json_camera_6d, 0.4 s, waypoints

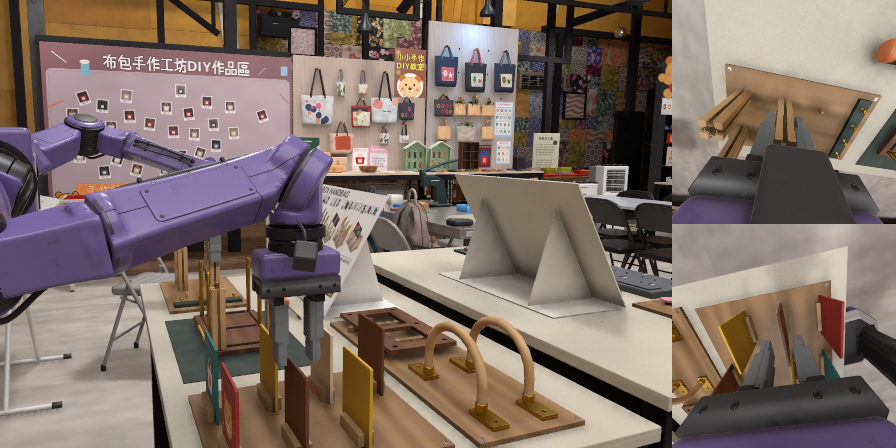R -47 151 667, 0 99 13, -93 4 -36, 30. L -315 84 1444, -1 99 14, 38 13 -92, 27. Base. Camera 363, 0 -99 -14
{"right": {"position": [-0.047, 0.151, 0.667], "rotation": [0.361, 0.124, -0.924, -0.933, 0.045, -0.358], "gripper": 0.030}, "left": {"position": [-0.315, 0.084, 1.444], "rotation": [0.926, -0.047, 0.376, 0.379, 0.129, -0.917], "gripper": 0.027}, "base": [0.000, 0.000, 0.000]}

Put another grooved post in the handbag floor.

{"right": {"position": [-0.047, 0.152, 0.667], "rotation": [0.361, 0.124, -0.924, -0.933, 0.045, -0.358], "gripper": 0.030}, "left": {"position": [-0.254, 0.017, 1.311], "rotation": [0.926, -0.048, 0.375, 0.378, 0.125, -0.917], "gripper": 0.000}, "base": [0.000, 0.000, 0.000]}
